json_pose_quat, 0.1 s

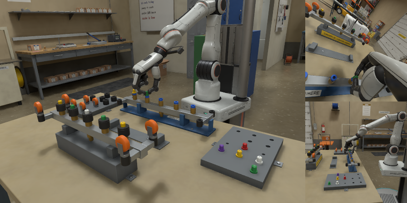R 546 38 103, 6 -1 -100, 97 -22 6, 0, tips 25 50 155, 26 79 157, 9 64 90, -14 61 80, -31 59 72. Base. Camera 1085 815 402, -56 -76 -33, -79 61 -5
{"arm": {"position": [0.546, 0.038, 0.103], "rotation": [0.021, 0.780, 0.625, 0.020], "gripper": 0.000, "thumb": [0.025, 0.050, 0.155], "index": [0.026, 0.079, 0.157], "middle": [0.009, 0.064, 0.090], "ring": [-0.014, 0.061, 0.080], "little": [-0.031, 0.059, 0.072]}, "base": [0.000, 0.000, 0.000]}

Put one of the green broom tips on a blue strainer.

{"arm": {"position": [0.545, 0.039, 0.099], "thumb": [0.025, 0.054, 0.153], "index": [0.027, 0.075, 0.155], "little": [-0.030, 0.059, 0.073]}}
